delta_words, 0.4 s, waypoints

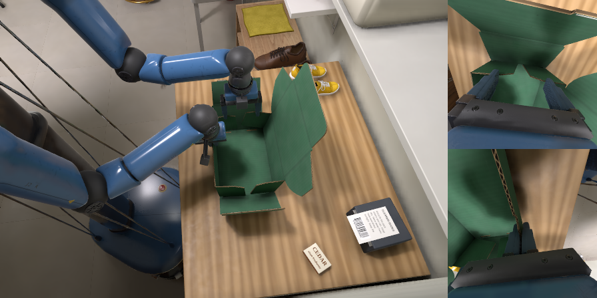R -70 802 463, 3 96 27, -100 5 -8, 7. L 24 759 545, 2 100 0, 100 -2 6, 94. Base. Camera 868, -4 88 48, 100 4 0

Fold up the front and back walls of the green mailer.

R right 8 down 7 away 4 tipleft 1 open 13 L left 3 down 12 tipleft 1 close 31 B500500500
